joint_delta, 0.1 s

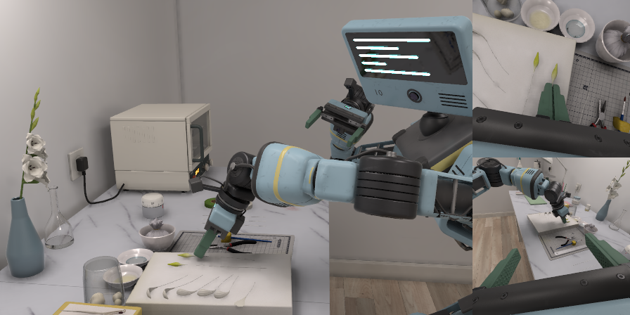R joints 102 33 -23 140 -103 76 8, 418 -52 241, 42 86 -29, 89 -32 33, 110. L joints -26 135 63 92 83 -61 -126, 688 294 53, 52 3 -85, 8 -100 1, 1. Torso joints 225. Camera 428 1247 513, 18 -95 -25, -98 -17 -3

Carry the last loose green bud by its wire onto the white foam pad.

L497500498501497504502508
